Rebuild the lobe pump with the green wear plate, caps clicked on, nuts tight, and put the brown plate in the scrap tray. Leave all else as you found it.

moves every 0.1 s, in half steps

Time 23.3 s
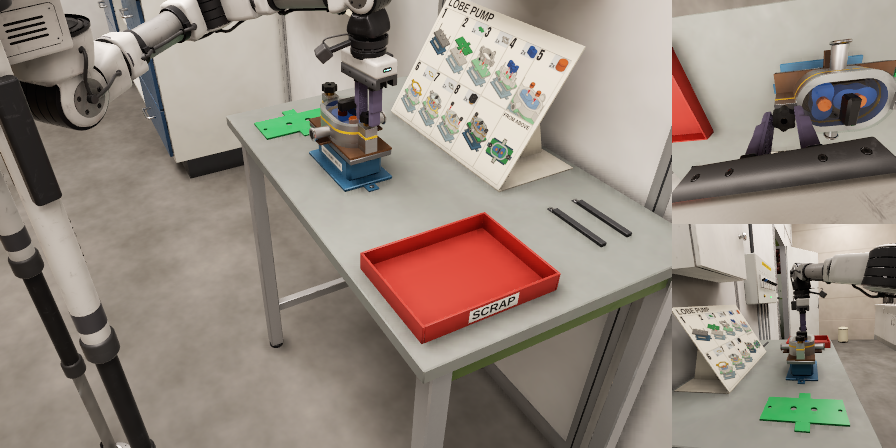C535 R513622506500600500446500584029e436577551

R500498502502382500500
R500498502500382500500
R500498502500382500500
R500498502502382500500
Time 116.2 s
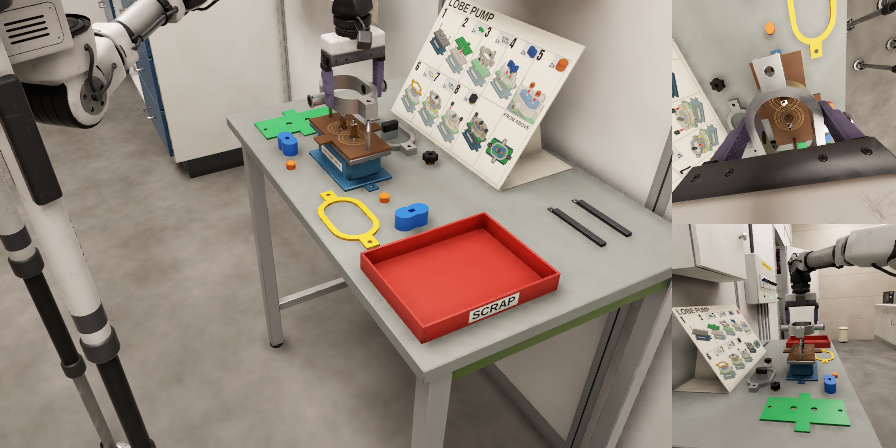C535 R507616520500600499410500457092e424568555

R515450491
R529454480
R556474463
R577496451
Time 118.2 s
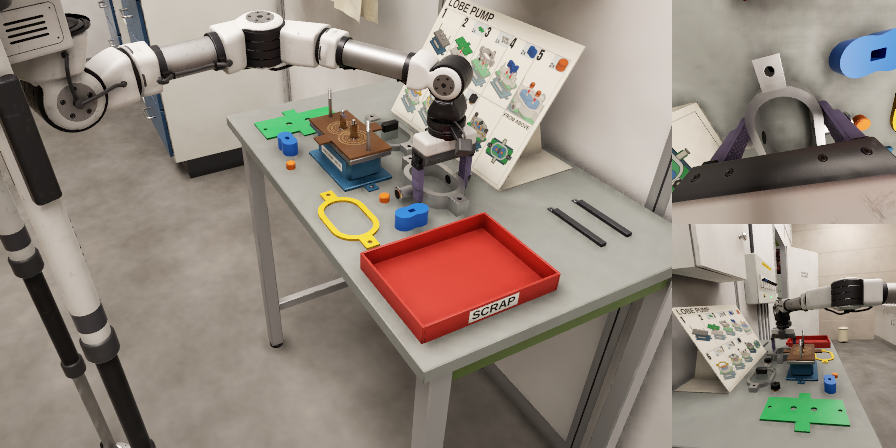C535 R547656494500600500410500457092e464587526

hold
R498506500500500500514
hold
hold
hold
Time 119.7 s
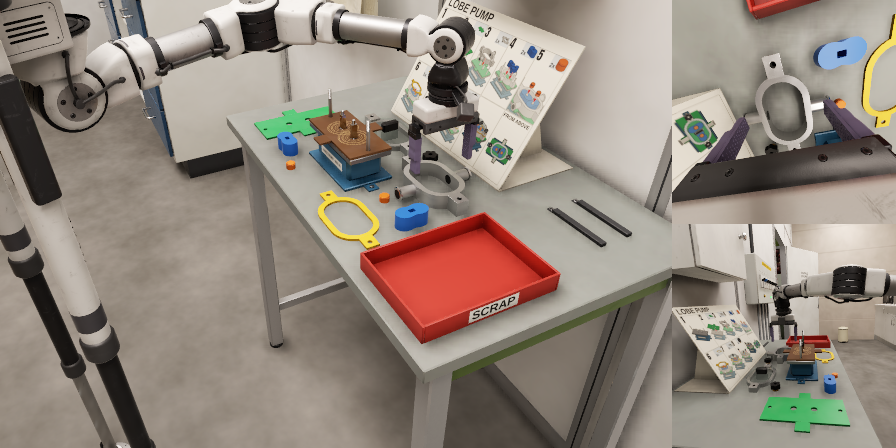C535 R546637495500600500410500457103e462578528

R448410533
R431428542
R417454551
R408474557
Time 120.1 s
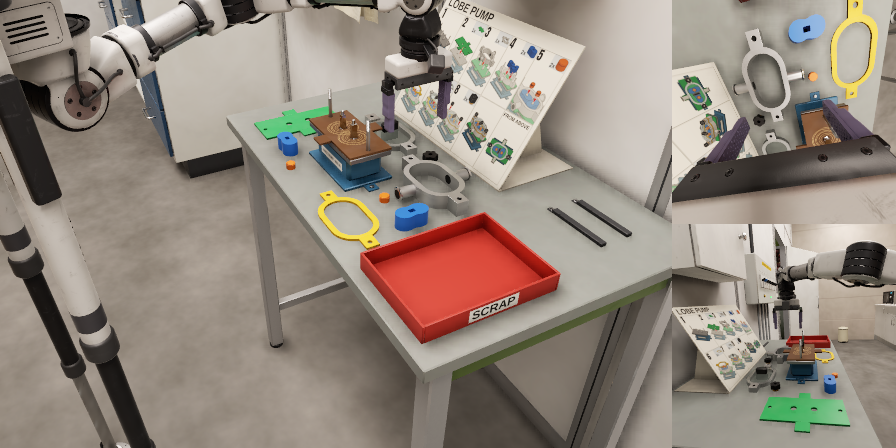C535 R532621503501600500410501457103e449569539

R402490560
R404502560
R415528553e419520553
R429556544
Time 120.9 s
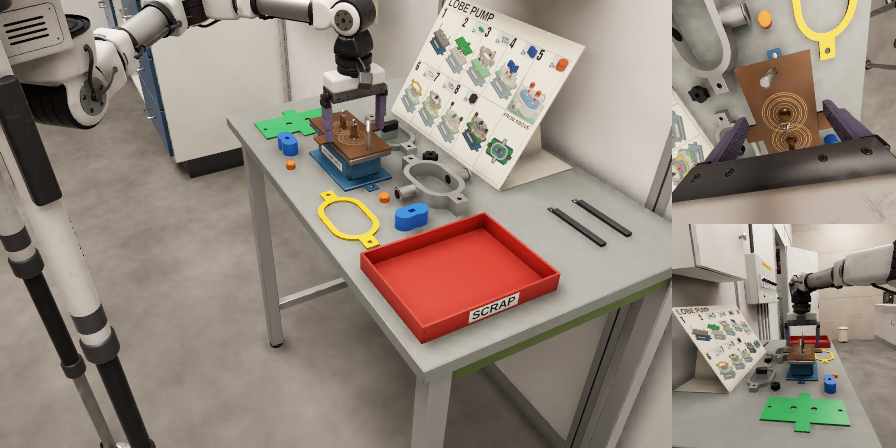C535 R507635519500600500410500457103e424576557

R500518500
hold
R500500500
R500500500500500500460
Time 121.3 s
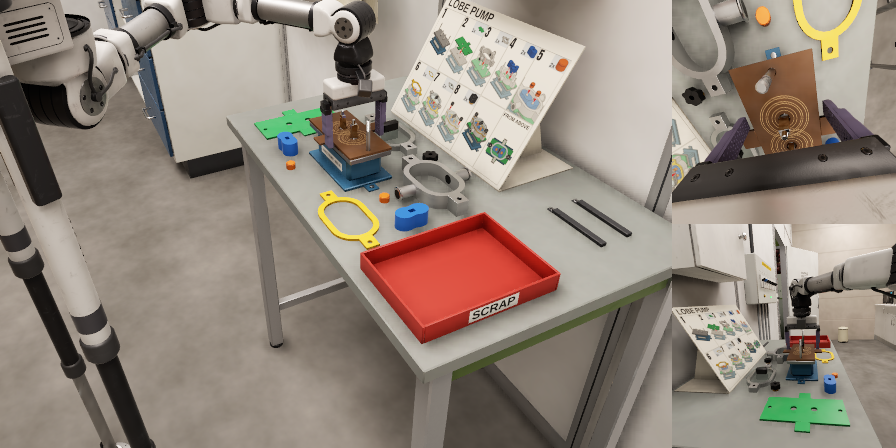C535 R507638519500600500410500457103e425577557

R500500500500500500460
R500500500500500500460
R500500500500500500460
R500500500500500500490
R500500500500500500490
R500500500500500500490
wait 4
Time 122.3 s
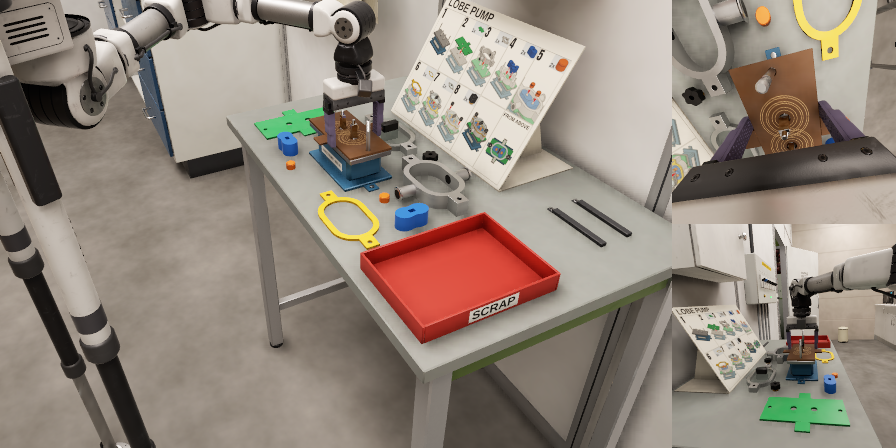C535 R507638519500600500410500457091e424577557

R500484500
R500468500
R500454500
R500450500
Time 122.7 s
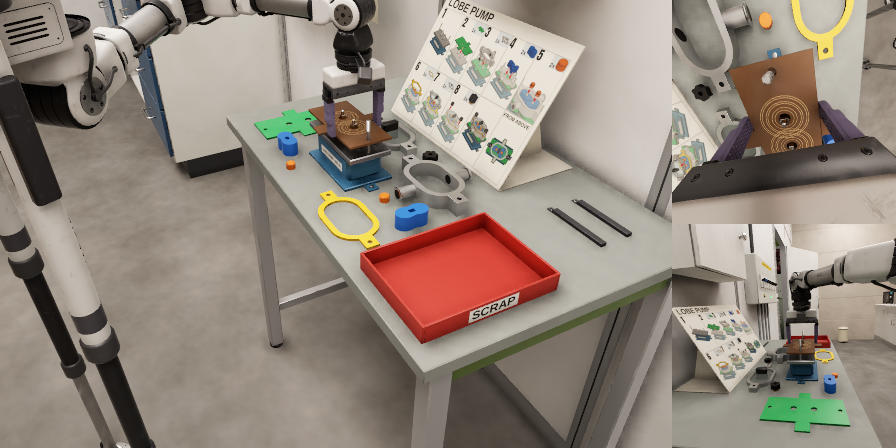C535 R507631519500600500410500457091e424574556

R500448498
R500448498
R500448500
R502452498
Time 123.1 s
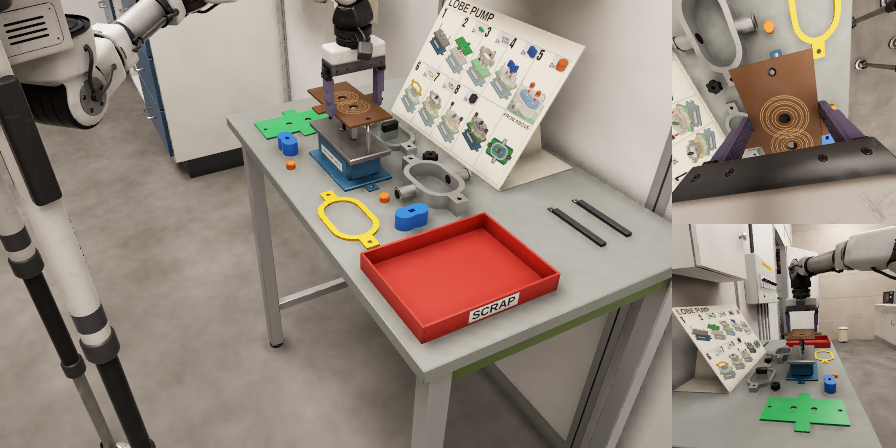C535 R507620519500600500410500457091e424569555

R507462484500492502500
R516476469500482502500
R529492444500470500500
R541504422502460498500
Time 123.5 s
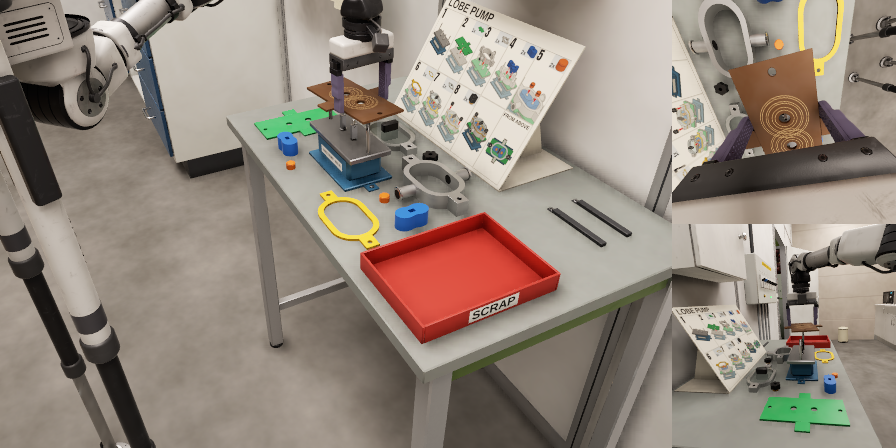C535 R511616510500600500418500442091e430565552

R550510409502452500500
R552512403500448500500
R552512401500446498500
R550512401500448498500
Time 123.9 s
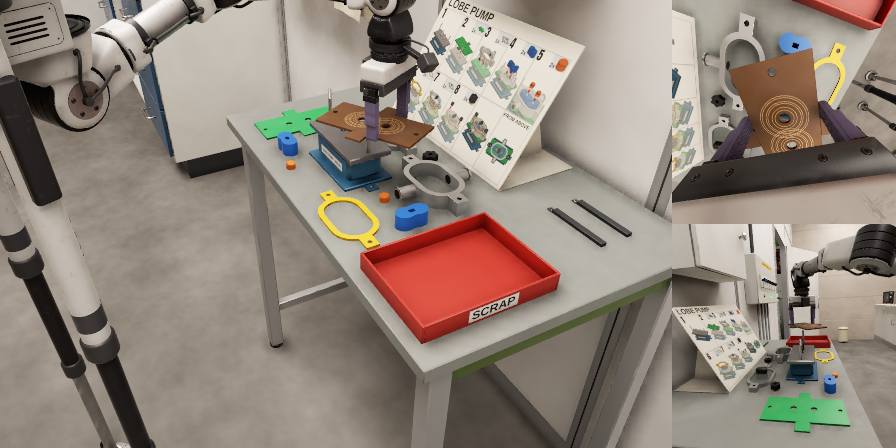C535 R522619490500600500446500416091e445563540

R550510401500448500500
R552512401500446500500
R554510401500446498500
R552510401500448498500
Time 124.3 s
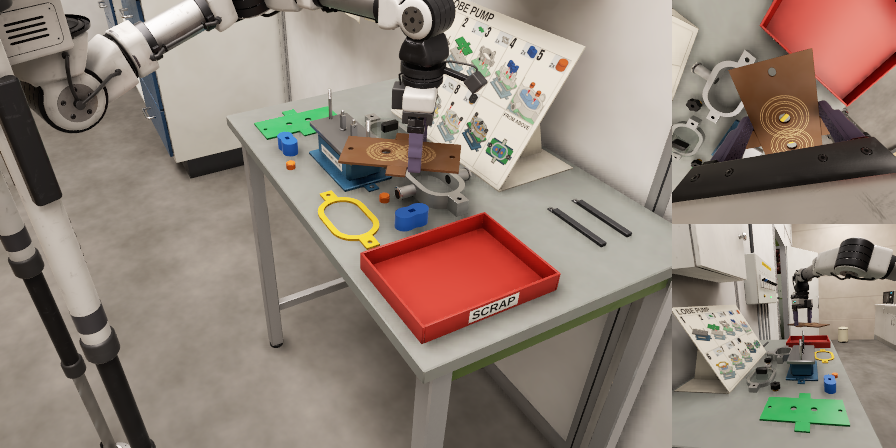C535 R532621471499600500478500402091e460563524

R552512403500448498500
R552512403500448498500
R552512401500446498500
R550514403498448500500
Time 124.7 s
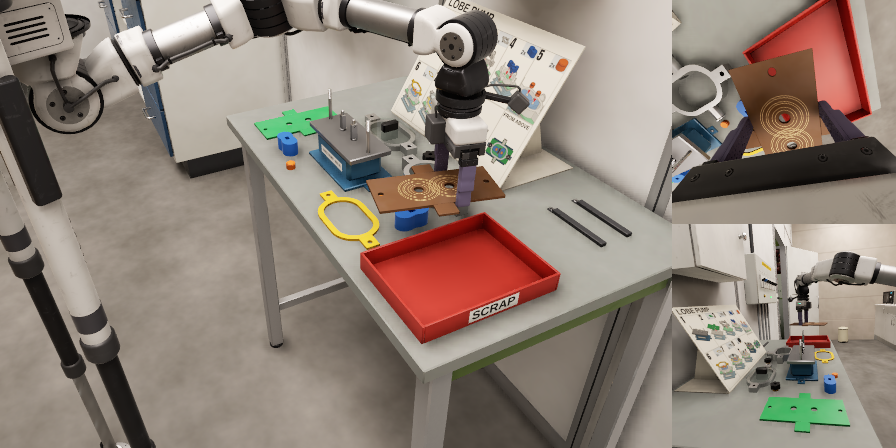C535 R545624447500600500523500403091e471565504

R543530418498456500500
R534546438500466498500
R522550465500480498500
R509544487
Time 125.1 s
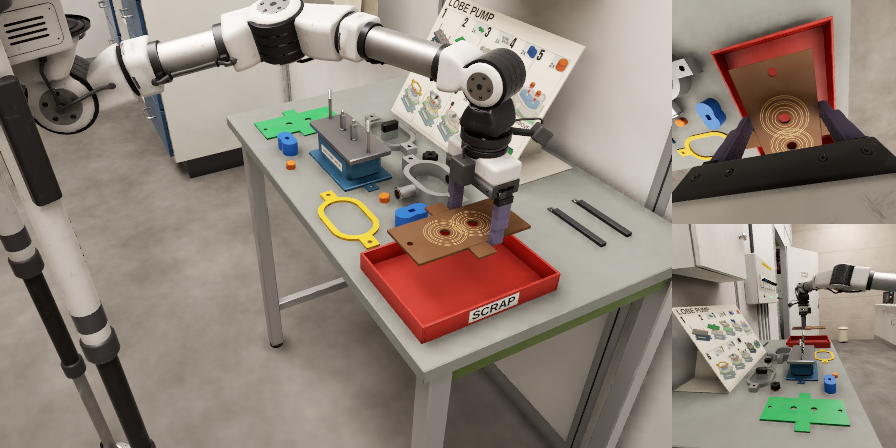C535 R551632436500600500542500409091e477571488

R502526500
R500508502500500500500
hold
hold
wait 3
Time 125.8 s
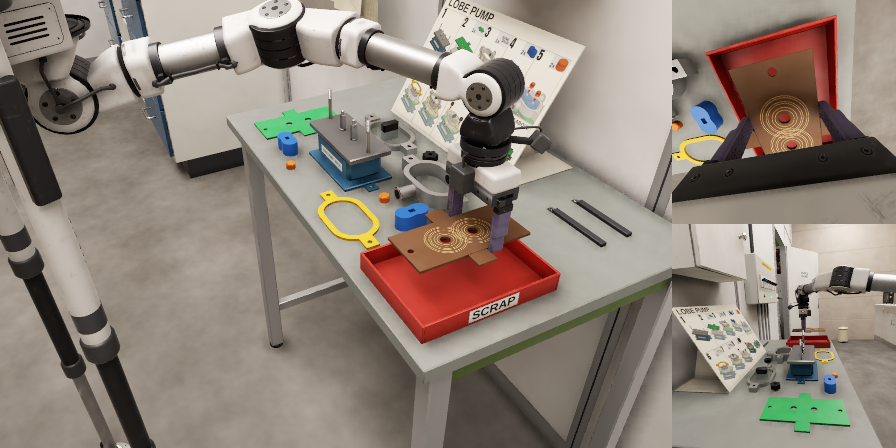C535 R551636436500600500543500410091e477573488

R500516500
R500536500
R500562502
R500574502
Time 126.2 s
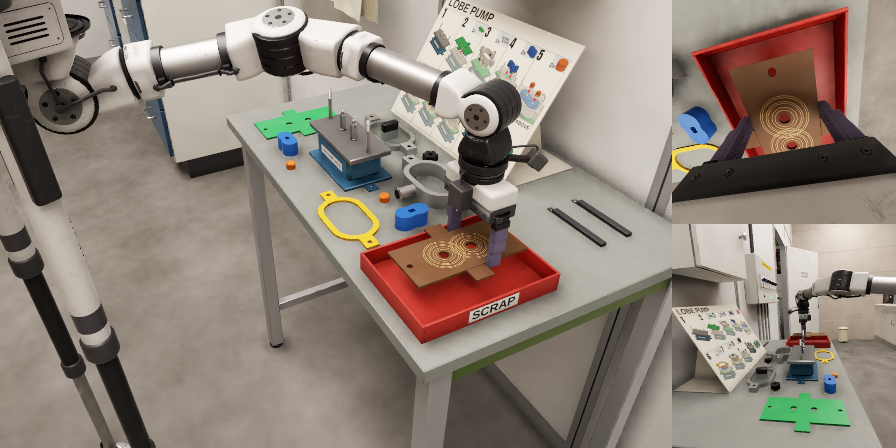C535 R551643436500600500543500410091e478576488

R500570502
R500554500
R500536500
R500524500
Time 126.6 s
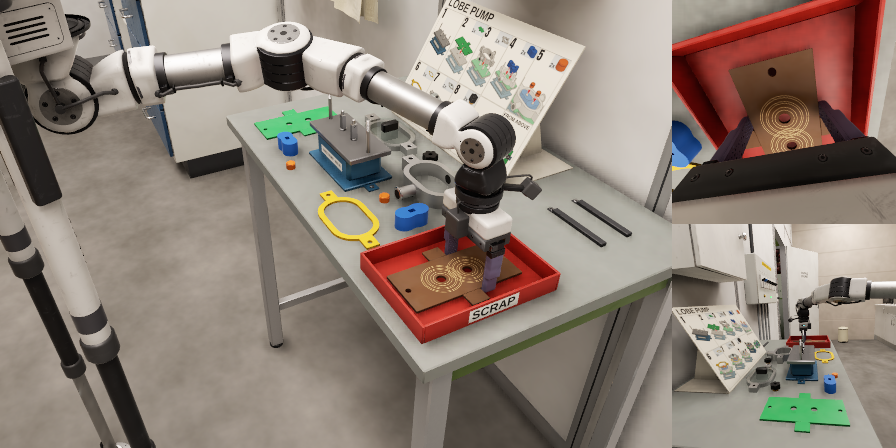C535 R551656436500600500543500410091e479582488

R500510500
hold
hold
R500502500
R500502500498498500512
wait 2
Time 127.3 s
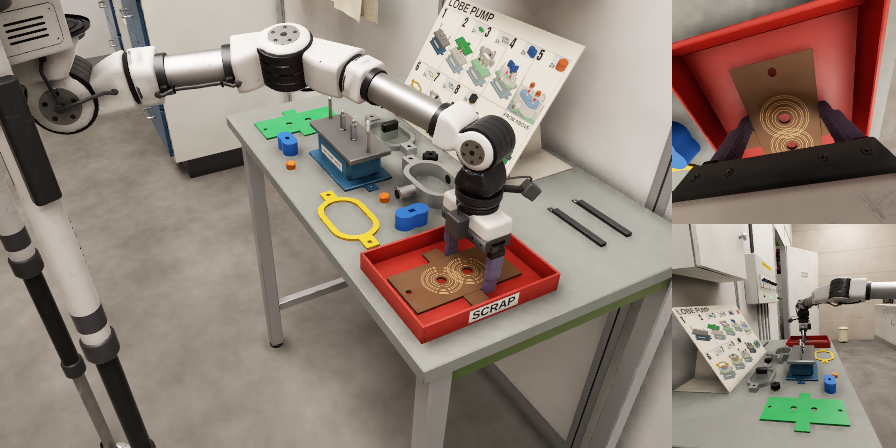C535 R551656436500600500543500410091e479583488

hold
hold
hold
hold
hold
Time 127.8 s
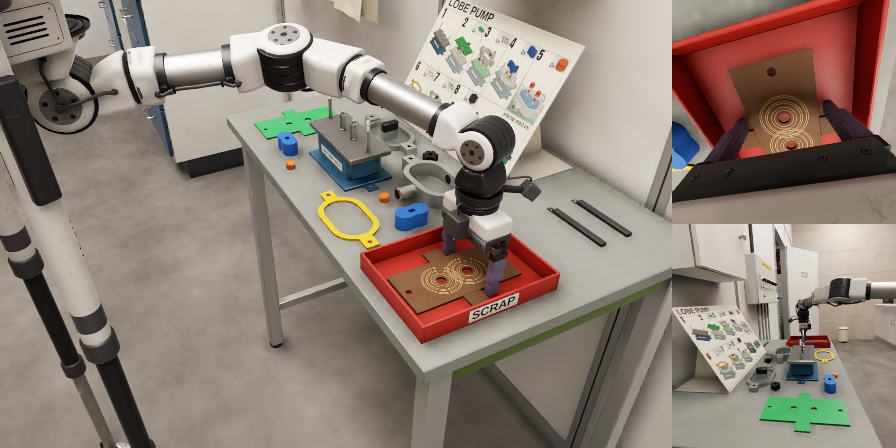C535 R551656436500600500543500410103e479583488

R500482500
R498460500
R500428500
R498406502500500500503
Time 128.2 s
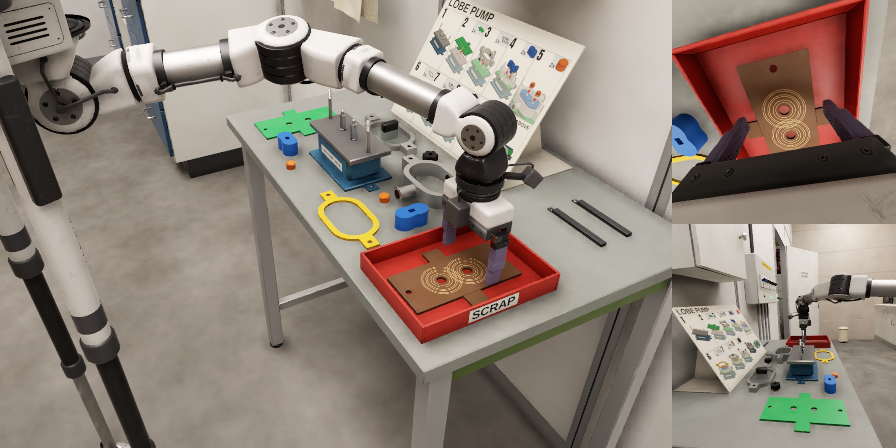C535 R551648436500600500543500410103e478579489

R493394514
R484396531
R475408553
R466426570
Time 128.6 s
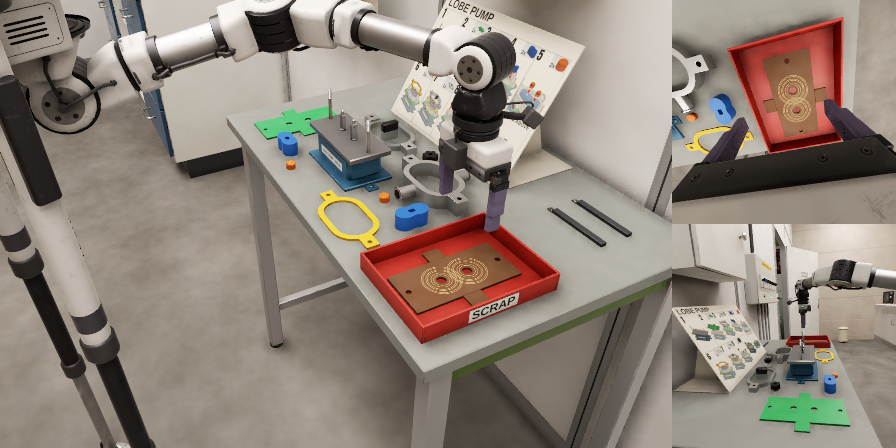C535 R548626442501600500543499410106e475567496

R459450588
R454470597
R452488601
R452498603
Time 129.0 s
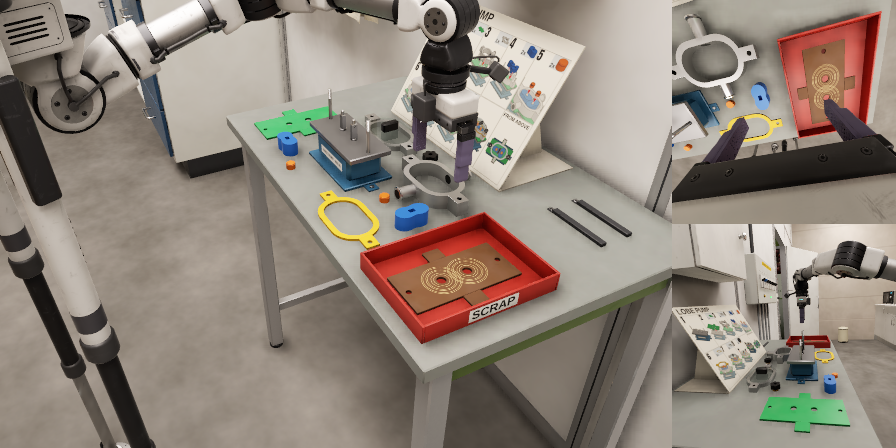C535 R538618462501600500544499410106e465560515

R452502603
R452502603502502502500
R452502603
R452502603500500502500
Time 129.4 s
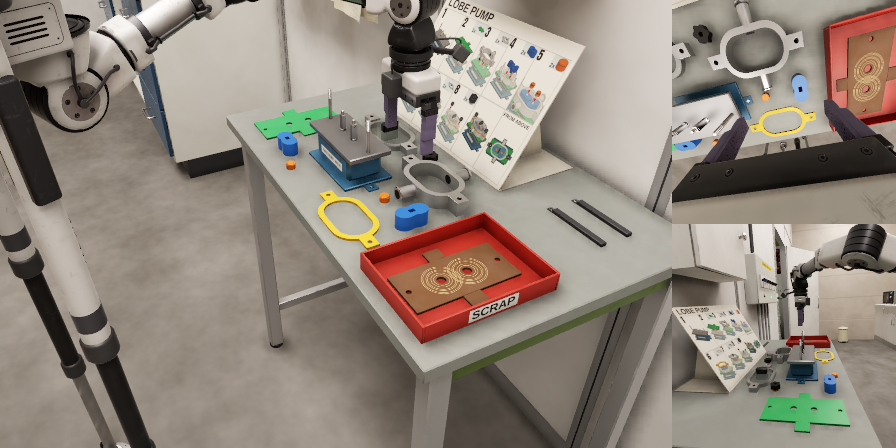C535 R529619481501600500543500410106e451558532

R452502603
R452502603
R452500603
R452500603e429508550
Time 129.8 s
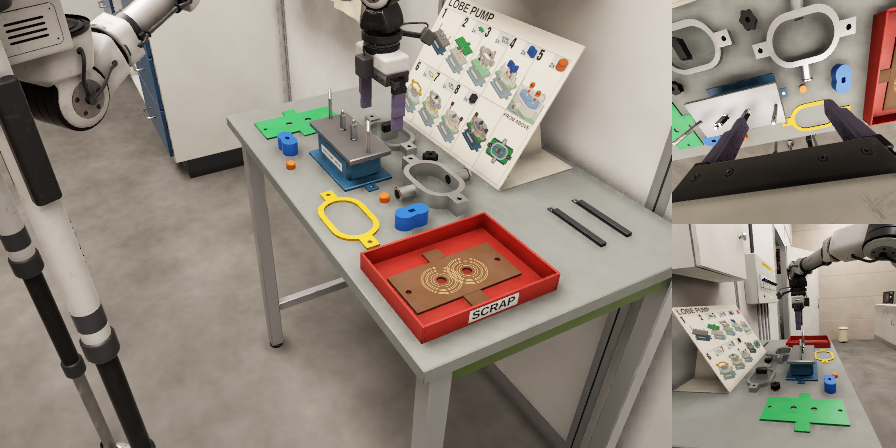C535 R517619507500600500543499410106e436557545

R452500601
R452502601
R452502603
R452500603
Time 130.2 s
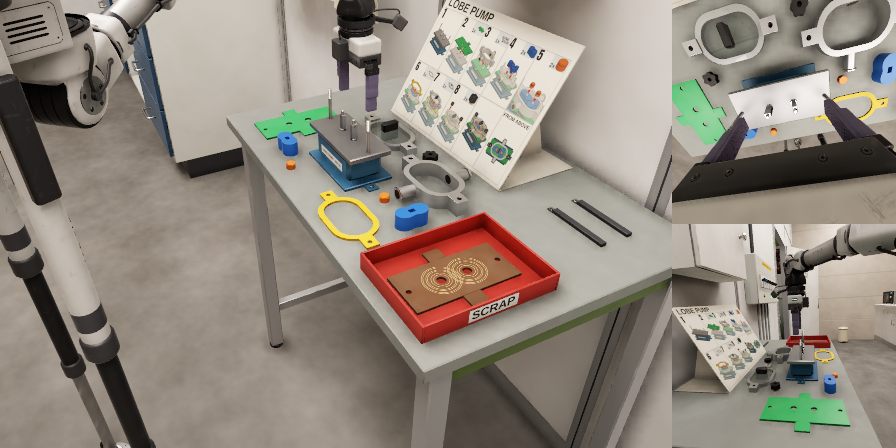C535 R507619529500600500543499410106e420559554

R452500603
R452500603
R452500603
R452500601
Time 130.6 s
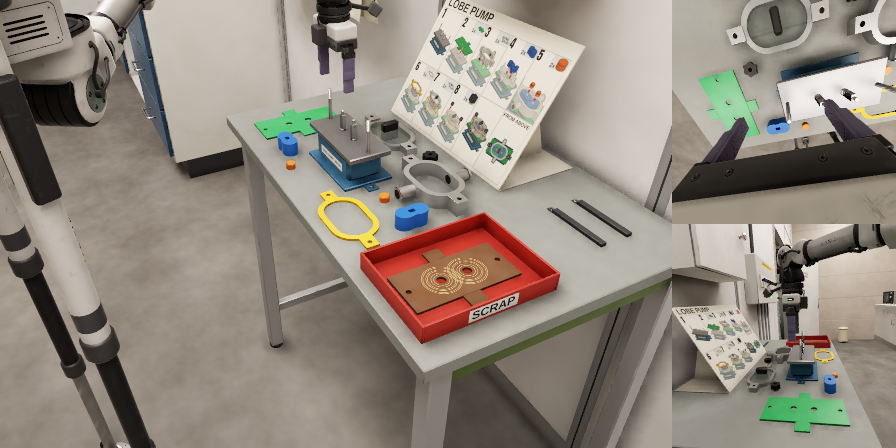C535 R496619551500600500543500410106e406561558

R452502601
R454508601
R456524598
R459546588
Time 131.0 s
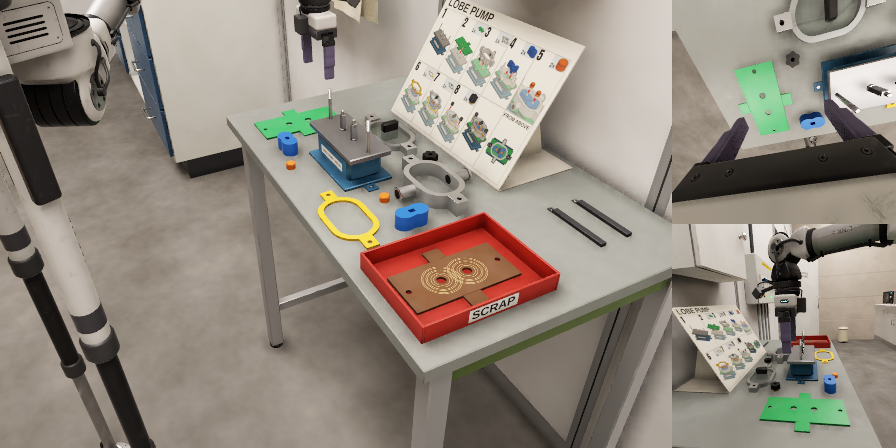C535 R486621572500600499543500410106e397564561

R468570568
R479584545
R491574523
R498552508
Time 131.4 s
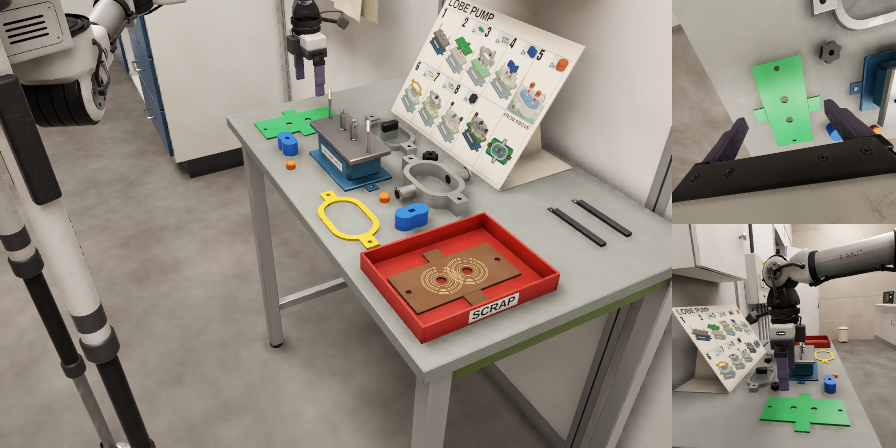C535 R481635583500600499543500410106e394572563

R498526502
hold
R500500500
hold
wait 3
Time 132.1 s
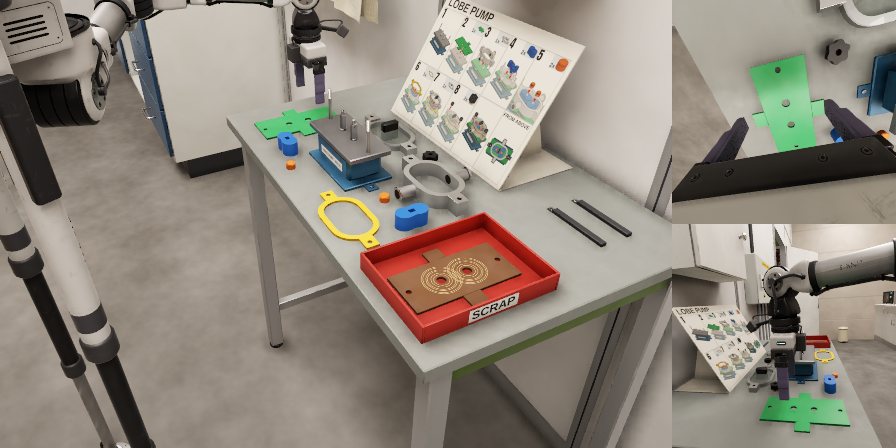C535 R481640583500600500543500410106e394574563

R498520498
R496542498
R494564498
R494570496
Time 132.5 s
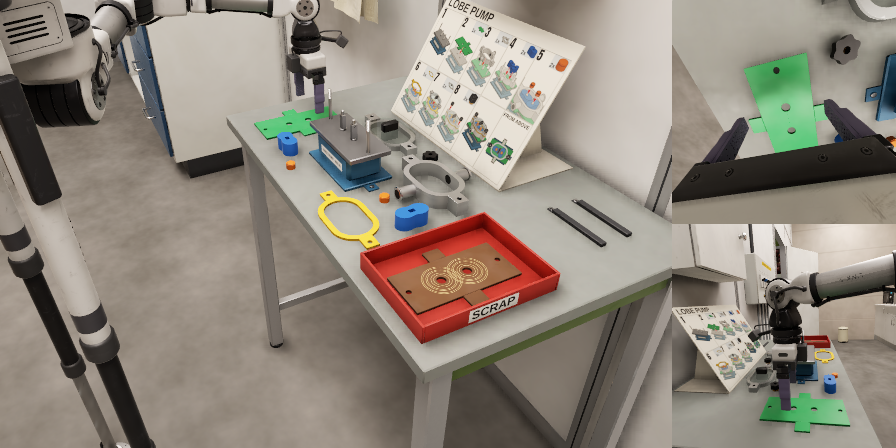C535 R481646583500600500543500410106e393577564

R496560496
R500538498
R500516500
R500504500
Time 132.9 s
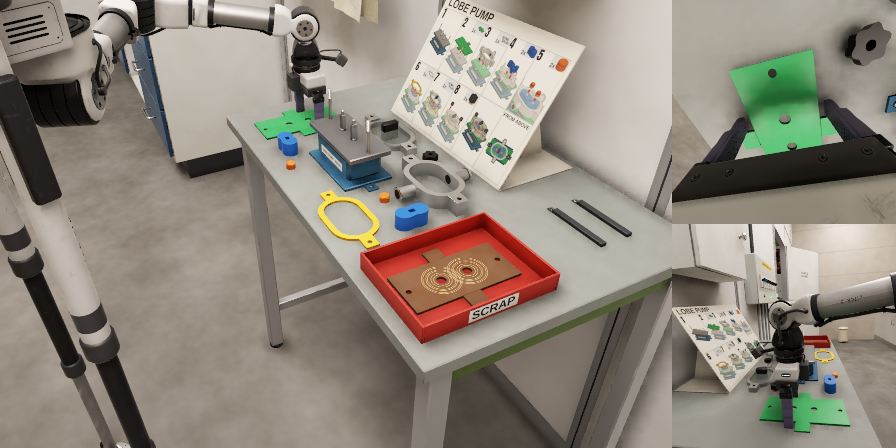C535 R480657582500600500543500410106e393582564

hold
R500502500500500500460
R500502500500500500460
R500502500500500500460
hold
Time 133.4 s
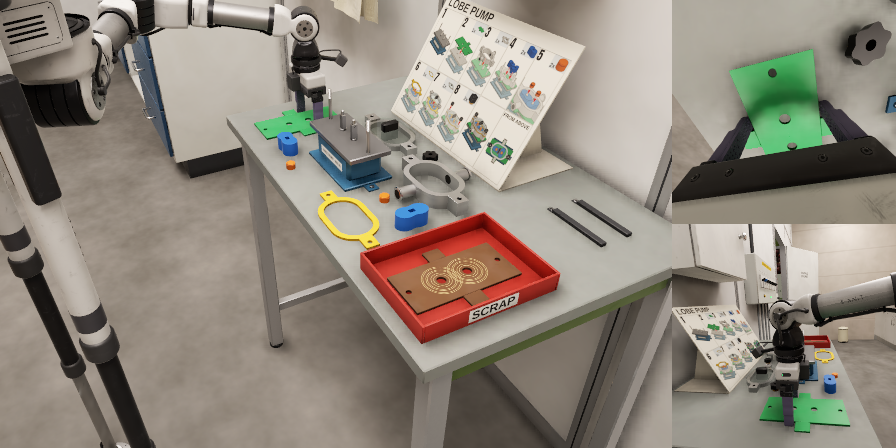C535 R480657582500600501543501410091e393581564

R500502500498500500460
R498502502498500500490
R500502500500500500490
R500502500500500500490
